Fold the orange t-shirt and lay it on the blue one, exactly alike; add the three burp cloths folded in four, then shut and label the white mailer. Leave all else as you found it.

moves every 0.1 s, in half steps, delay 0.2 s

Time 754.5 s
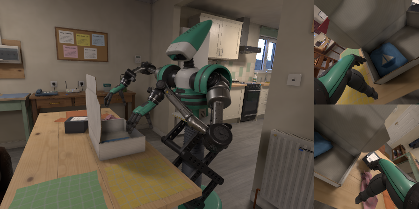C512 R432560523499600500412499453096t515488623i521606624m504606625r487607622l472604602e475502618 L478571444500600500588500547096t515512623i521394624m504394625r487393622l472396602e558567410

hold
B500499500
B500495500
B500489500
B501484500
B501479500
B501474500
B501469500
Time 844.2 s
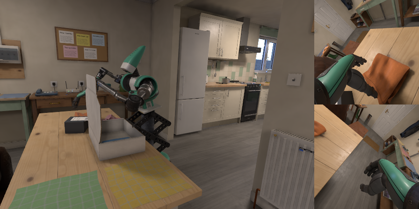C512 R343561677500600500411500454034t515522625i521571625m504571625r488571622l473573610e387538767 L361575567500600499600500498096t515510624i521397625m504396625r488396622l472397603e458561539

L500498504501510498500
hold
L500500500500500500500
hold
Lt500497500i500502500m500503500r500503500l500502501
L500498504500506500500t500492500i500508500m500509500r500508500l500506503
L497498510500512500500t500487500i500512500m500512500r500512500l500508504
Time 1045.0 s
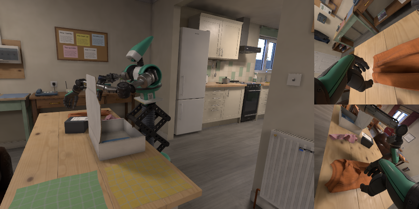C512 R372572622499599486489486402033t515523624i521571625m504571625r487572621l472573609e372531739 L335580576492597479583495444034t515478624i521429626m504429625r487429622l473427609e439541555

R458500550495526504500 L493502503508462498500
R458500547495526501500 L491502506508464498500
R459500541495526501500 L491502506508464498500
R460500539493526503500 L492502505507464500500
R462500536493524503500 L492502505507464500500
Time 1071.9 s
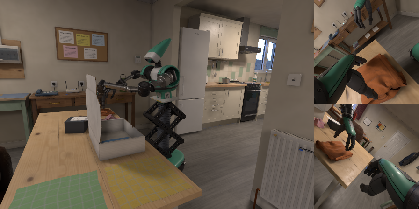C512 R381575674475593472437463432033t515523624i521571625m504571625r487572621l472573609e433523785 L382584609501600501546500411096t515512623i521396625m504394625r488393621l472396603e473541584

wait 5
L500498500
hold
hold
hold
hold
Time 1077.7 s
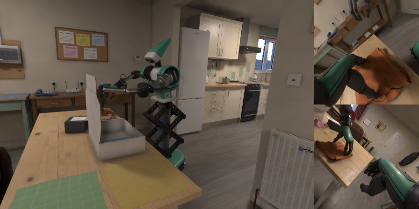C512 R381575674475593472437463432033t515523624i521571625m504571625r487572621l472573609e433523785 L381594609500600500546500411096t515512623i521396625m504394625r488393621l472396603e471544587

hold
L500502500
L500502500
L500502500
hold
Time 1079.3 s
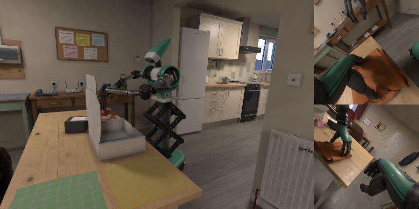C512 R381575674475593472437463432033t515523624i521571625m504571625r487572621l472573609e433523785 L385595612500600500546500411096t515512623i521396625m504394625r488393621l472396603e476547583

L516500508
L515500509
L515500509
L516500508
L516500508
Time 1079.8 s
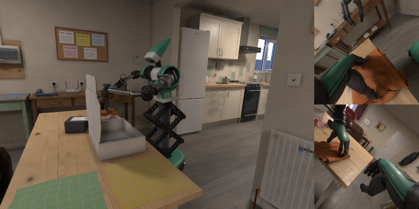C512 R381575674475593472437463432033t515523624i521571625m504571625r487572621l472573609e433523785 L389595614500600500546500411096t515512623i521396625m504394625r488393621l472396603e480549581

L516498508
L515498509m501500499
L515500509
L515500509m501500500
L511500505
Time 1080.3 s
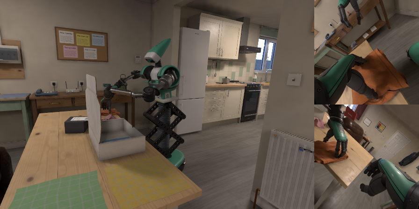C512 R381575674475593472437463432033t515523624i521571625m504571625r487572621l472573609e433523785 L394594616500600500546500411096t515512623i521396625m504394625r488393621l472396603e484551578

L503500502
Lm499500500
hold
hold
hold
hold
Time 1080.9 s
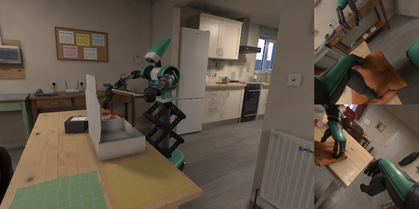C512 R381575674475593472437463432033t515523624i521571625m504571625r487572621l472573609e433523785 L396595617500600500546500411096t515512623i521396625m504393625r488393621l472396603e485552577

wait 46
L503500502
L505500503
L508500502
L508500502
hold
L502498501
hold
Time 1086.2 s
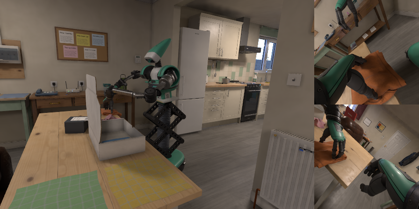C512 R381575674475593472437463432033t515523624i521571625m504571625r487572621l472573609e433523785 L397595618500600500546500411096t515512623i521396625m504393625r488393621l472396603e486552577

hold
hold
L500480500
L503460499
L504450498502496501500e501478487
L505452496504490500500
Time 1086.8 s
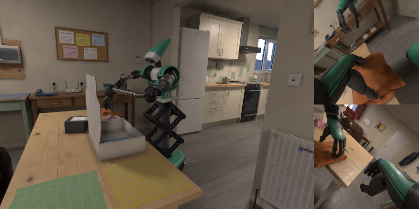C512 R381575674475593472437463432033t515523624i521571625m504571625r487572621l472573609e433523785 L398592618500600500546500411096t515512623i521396625m504393625r488393621l472396603e486552576

L504456493509482501500
L506460490512474503500
L507466488512470503500
L510472487512470503500
L510482487512474503500
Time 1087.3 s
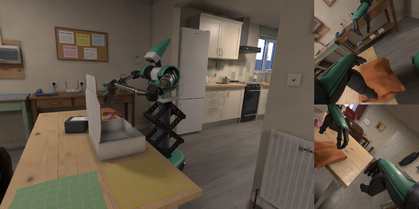C512 R381575674475593472437463432033t515523624i521571625m504571625r487572621l472573609e433523785 L399580616498600507559507420096t515512623i521396625m504393625r488393621l472396603e490548572

L507488488511480502500
L504496493504488500500
hold
L501500498
hold
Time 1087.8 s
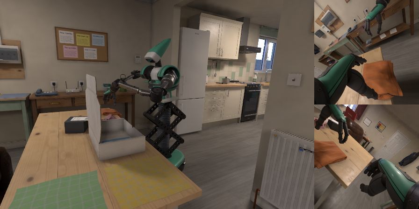C512 R381575674475593472437463432033t515523624i521571625m504571625r487572621l472573609e433523785 L400576614495599514573514433096t515512623i521396625m504393625r488393621l472396603e498549568

hold
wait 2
B493501500
B479502500
L505496503 B463503500
B453504500
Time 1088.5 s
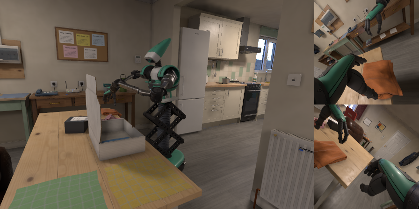C512 R381575674475593472437463432033t515523624i521571625m504571625r487572621l472573609e434523785 L401576614495599514573513433096t515512623i521396625m504393625r488393621l472396603e499549568

B450504500
B456504500
B469503500
B486502500
hold
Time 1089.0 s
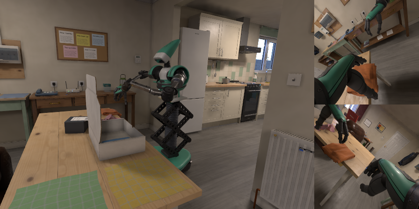C512 R405574684474592472438462432033t515523624i521571625m504571625r487572621l472573609e455523794 L424575624494599514573514433096t515512623i521396625m504393625r488393621l472396603e520549577

hold
hold
hold
hold
hold
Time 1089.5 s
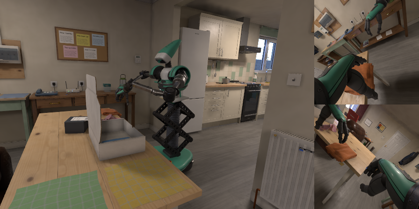C512 R406575684475593472437463432033t515523624i521571625m504571625r487572621l472573609e458523795 L426577624495599514573513433096t515512623i521396625m504393625r488393621l472396603e523549578

hold
hold
hold
hold
hold
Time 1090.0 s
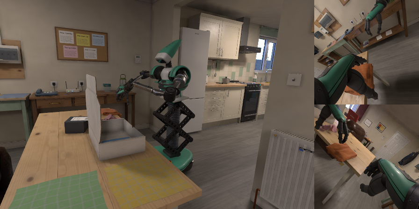C512 R407575685475593472437463432033t515523624i521571625m504571625r487572621l472573609e459523795 L426576624495599514573513433096t515512623i521396625m504393625r488393621l472396603e524549579

hold
hold
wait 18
R502500497496500502500t500498500i500501500m500502500r500501500l500502500 L503500499504494505500
R502500492491500504500t500493500i500507500m500507500r500507500l500507500 L505500496508488510500
R503502490490500505500t500487500i500512500m500512500r500512500l501510500 L506500494509484512500
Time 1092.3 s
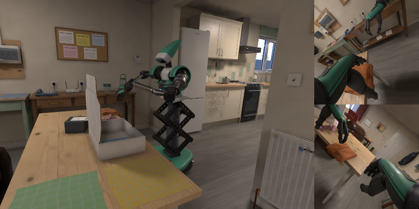C512 R407575685475593472437463432033t515523624i521571625m504571625r487572621l472573609e459523795 L426576624495599514573513433096t515512623i521396625m504393625r488393621l472396603e524549579

R505502489488502504500t500484500i500516500m500516500r500515500l500515499 L506502494511482513500
R506504487488502504500t500482500i500518500m500518500r500517500l500516497 L508504495512482514500
R505506484487500506500t500482500i500517500m500518500r500515500l499516496 L508504495514480515500
R507508481487500506500t500482499i500515500m500518500r500519500l500514494 L506506494514478515500
R508508479485500505500t500487499i500509499r500513500l500510495 L506506494513478517500
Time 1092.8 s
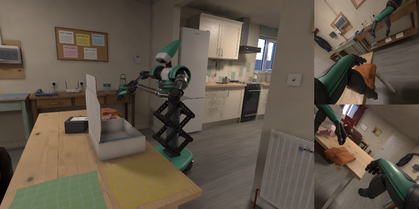C512 R407575682471588464439453436067t515506624i521588626m504588625r487588622l473590608e458524795 L427576623481596521580528446096t515512623i521396625m504393625r488393621l472396603e534553577

R508508479484500507500i500507499 L508508495515478518500
R509510477484502507500r500502500 L508510495516476519500
R508512475482502506500m500501500 L509512496516474519500
R509514473481500507500 L508512498516474519500
R509516473483500509500 L507512500516474519500
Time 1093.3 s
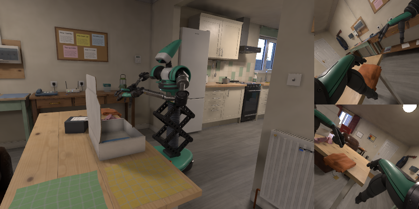C512 R409577675466581452441442444096t515488623i521605624m504606625r487606622l472604602e457529793 L428578622461587528583547469096t515512623i521396625m504393625r488393621l472396603e547557576

R510516471483500509500 L507512500515476521500
R510516468479500511500 L505514499511478525500
R512518468477498514500 L505518499507482530500
R514520466478498517500 L507522500504484533500
R515524464478496517500 L507526500501484533500
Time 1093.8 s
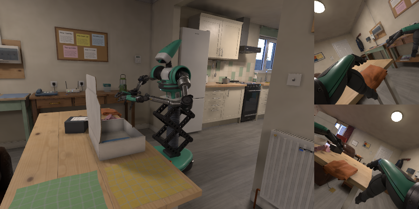C512 R411581668460570440446430454096t515488623i521604625m504606625r487607622l472604602e455540788 L429581621440575529577564494096t515512623i521396625m504393625r488393621l472396603e559569586

R516526463478496517500e501554461 L507528500501486533500
R516528463478496517500 L507530500502488532500
R514528462480496518500 L504530500502488532500
R513530463481498516500 L503530502501486529500
R510526464482498515500 L503528502500488528500
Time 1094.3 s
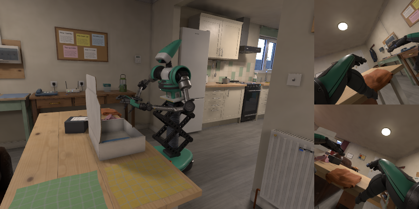C512 R415587657452547425461413471096t515488623i521604625m504606625r487607622l472604602e455556778 L431587621415549520551586507096t515512623i521396625m504393625r488393621l472396603e567580602

R508526467483498516500 L502526501498488527500
R505526468485500517500 L496526500495488523500
R503526469488502516500 L491526499493488519500
R502524471491502515500 L488524500494488517500
R501522475492502514500 L490522501495490516500
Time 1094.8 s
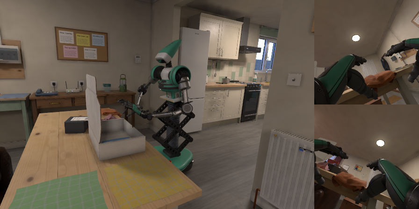C512 R417594647448526419475404486096t515488623i521604625m504606625r487607622l472604602e457568764 L431594620404526509527596511096t515512623i521396625m504393625r488393621l472396603e564586613

R502512485495502509500 L495514501497494510500
hold
R500500500500500500500
hold
hold
